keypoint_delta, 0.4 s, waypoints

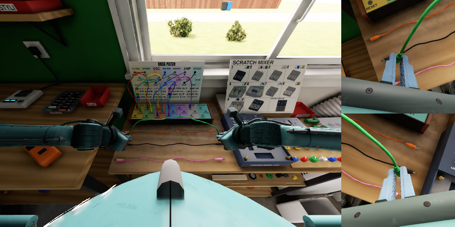R 216 433 281, -14 84 52, 82 -20 54, 9. L -189 433 280, 12 84 53, 82 22 -52, 9. Base. Head 0 46. Camera 559, 0 72 70, 100 0 0

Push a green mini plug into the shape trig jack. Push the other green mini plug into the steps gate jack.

R415513577487452556477461537 L521538605514445563523457543 B500500500 E500500
